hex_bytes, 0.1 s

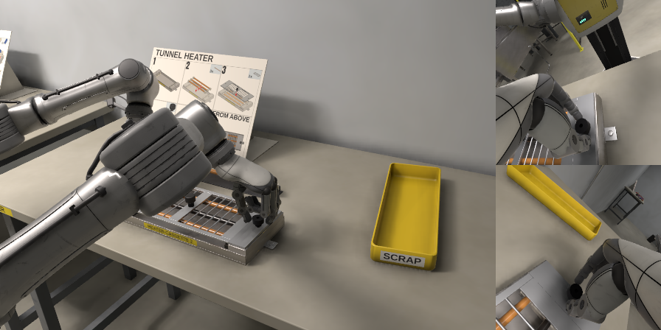R -12 546 828, 0 100 0, 95 0 -30, 15, tips 15 29 134, 17 73 136, 6 47 80, -11 43 71. L -312 546 1019, 0 100 0, 16 0 99, 14, tips 15 -28 134, 16 -71 136, 7 -47 81, -11 -44 71. Base. Camera 605, -3 46 89, 100 6 0

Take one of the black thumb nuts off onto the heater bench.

800800800800800800E847F68138007F47EC800800800800800800800800800800800800800EC98037EB80080181C800800800800800800800800800800
